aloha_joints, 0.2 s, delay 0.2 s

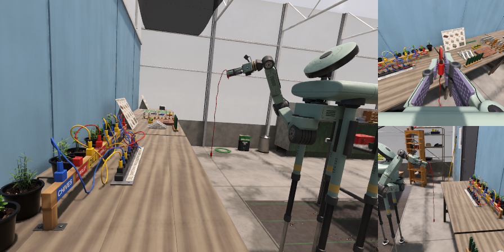R joints 104 106 -29 106 82 -84 -144, 575 -333 1338, 86 -41 -31, -44 -90 0, 12. Torso joints 586. Base. Camera 998 973 1174, -13 -98 -16, -99 12 8
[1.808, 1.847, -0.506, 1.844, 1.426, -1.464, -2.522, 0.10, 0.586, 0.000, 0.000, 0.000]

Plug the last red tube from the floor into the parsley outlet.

[1.816, 1.836, -0.513, 1.863, 1.424, -1.456, -2.514, 0.00, 0.611, 0.000, 0.000, 0.000]
